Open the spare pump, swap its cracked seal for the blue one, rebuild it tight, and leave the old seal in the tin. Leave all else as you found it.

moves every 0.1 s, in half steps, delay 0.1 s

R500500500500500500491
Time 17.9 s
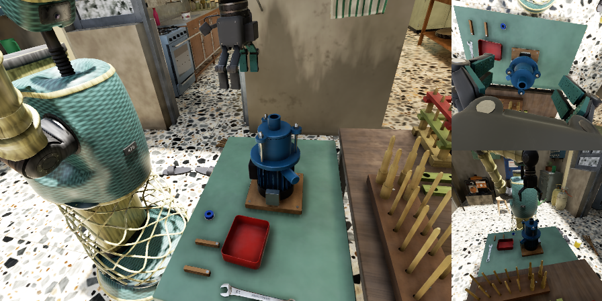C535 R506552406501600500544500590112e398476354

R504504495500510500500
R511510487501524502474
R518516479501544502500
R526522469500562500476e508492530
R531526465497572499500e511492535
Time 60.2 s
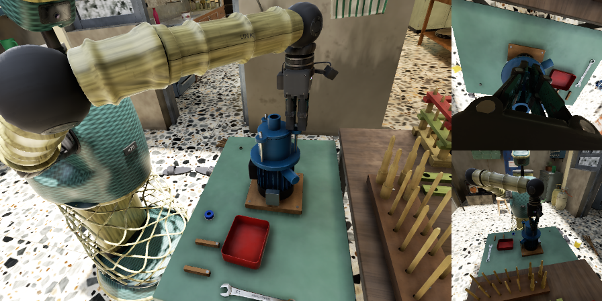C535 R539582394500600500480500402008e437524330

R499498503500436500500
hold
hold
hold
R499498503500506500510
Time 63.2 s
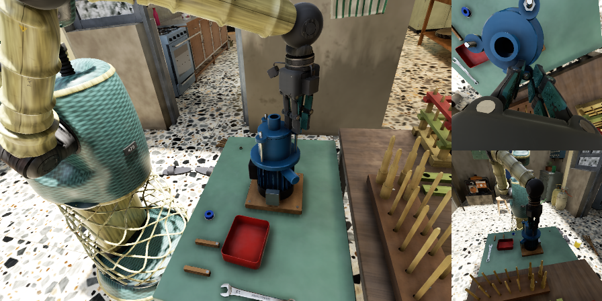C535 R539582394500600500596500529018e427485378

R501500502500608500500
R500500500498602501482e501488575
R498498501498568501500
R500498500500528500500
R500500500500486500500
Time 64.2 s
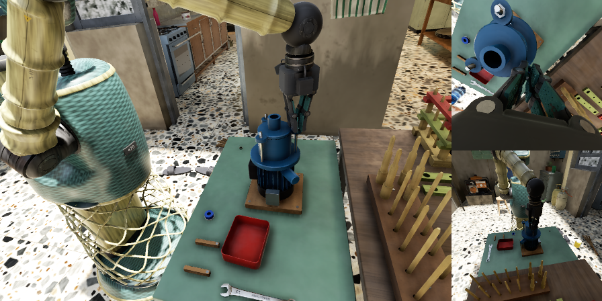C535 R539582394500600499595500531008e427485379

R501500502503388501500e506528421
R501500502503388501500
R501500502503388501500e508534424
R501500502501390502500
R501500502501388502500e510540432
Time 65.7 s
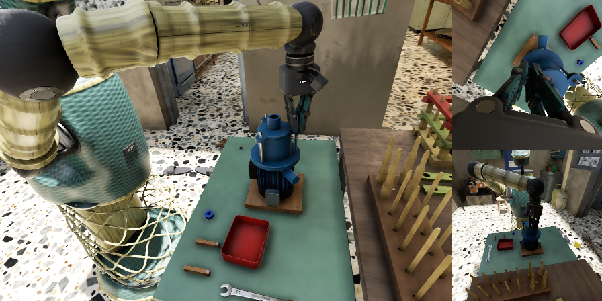C535 R539581394500600499405500469008e435514336

R501500502502392499500
R501500502503392501500e511540475
R501500502501394502500
R501500502500396500500e510536481
R501500502502396499500
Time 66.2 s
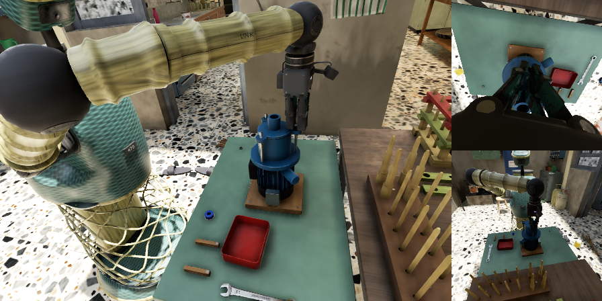C535 R539581394500600499474499403008e438524330

R501500502503424501500
R501500502501468502500
R501500502500494500500
hold
R501500502500502500510
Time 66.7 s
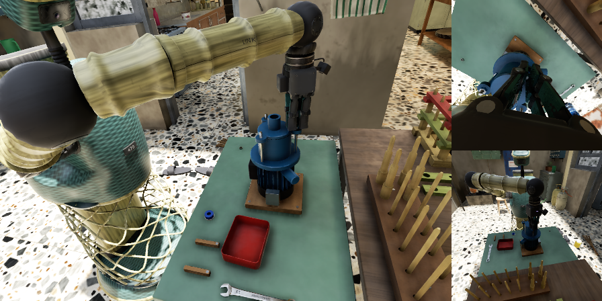C535 R539581394500600500508500400008e438527329

R501500502500506500500
R499500503500512500500e499502498
R498500501500528500500
R500500500500546500500
R500498500500570500500e493478508
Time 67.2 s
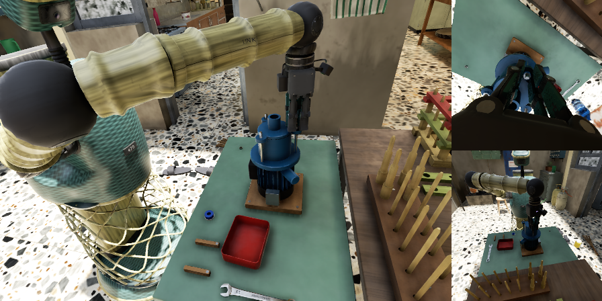C535 R540581394500600500487500401018e438526330

R499498503499594498500
R498500501499606498500e491468517
R498498501500608500500
R500500500500608500500
R500498500500608500500e490462524
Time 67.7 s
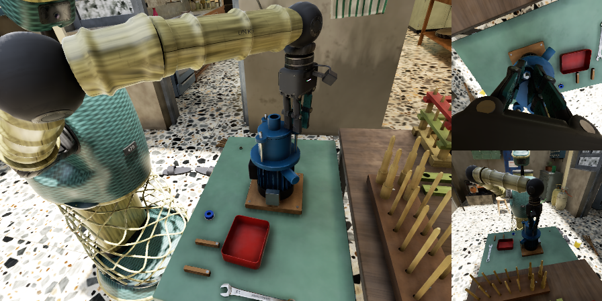C535 R539581394500600500412500453018e435516335

R498498501500608500500
R500502500500608500500e491464528
R501500502498608501500
R501498502498610501500e490462535
R498498501499608498500
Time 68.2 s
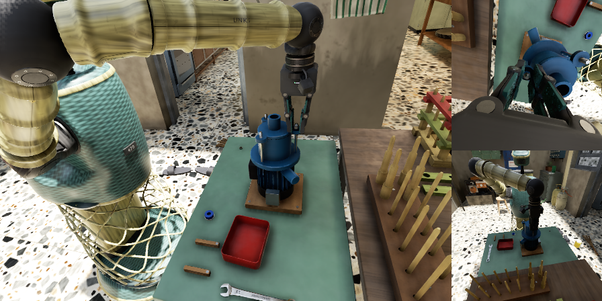C535 R540581395500600500414500551018e432506343

R499500498499608498500e487462537
R500498500500608500500
R501500502500608500500
R500498500500608500500e489462550
R498498501500608500500
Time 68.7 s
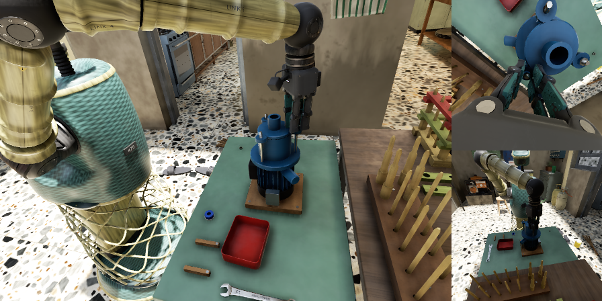C535 R539581395500600500499500600018e429496355

R500500500498606501500e493466557
R501500502498606501500
R499500503499608498500e492470564
R498498501499608498500
R499498498500606500500
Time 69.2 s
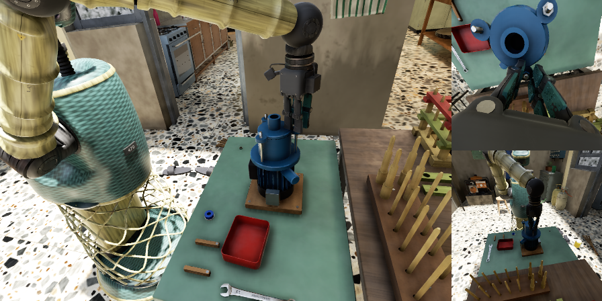C535 R539582395500600500585500553018e427487372

R500498500500608500500e496478571
R500500500498610501500
R500500500498606501482
R501500502499580498500e499492556
R500500500499540498500
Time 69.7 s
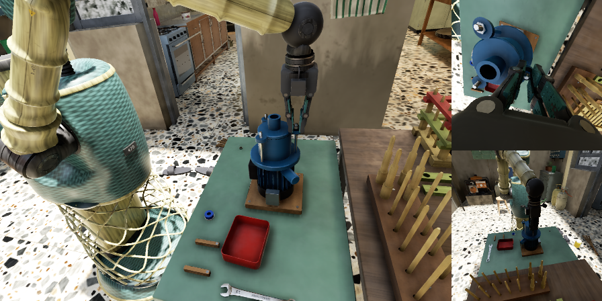C535 R539582395500600500593500463008e426483391

R500500500500498500500
R500498500500462500500
R500500500500428500500
R498500501500404500500e503512427
R498500501501392502500
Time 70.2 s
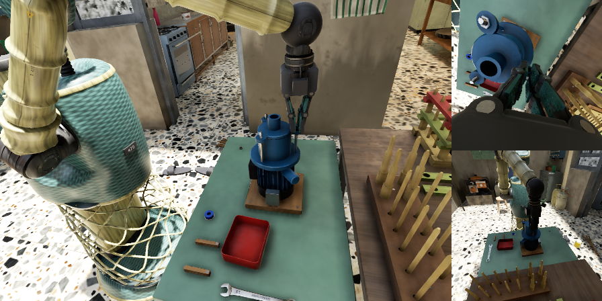C535 R539582395500600499600500505008e426484383

R500500500503388501500
R500500500503390501500e507528418
R500500500501390502500
R498500501501390502500
R499500503503388501500e511538430
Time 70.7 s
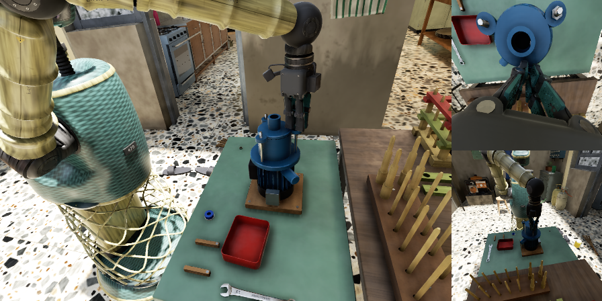C535 R539582394500600499546501589008e428490364

R499500503503388501500
R498500501501390502500e511542439
R499500503501390502500
R501500502501390502500
R499500503501390502500e514546451
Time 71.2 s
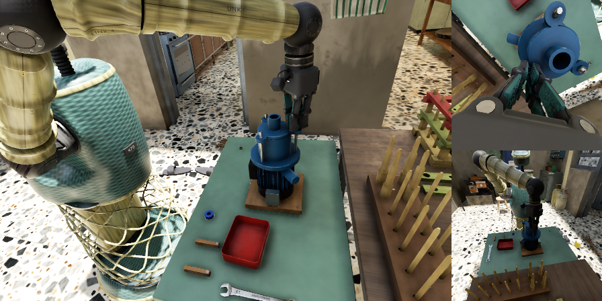C535 R539581394500600499446501584008e431501348

R499500503501388502500
R498500501503388501500
R498500501503390501500e513544461
R501498502501390502500
R501498502501390502500e513544470
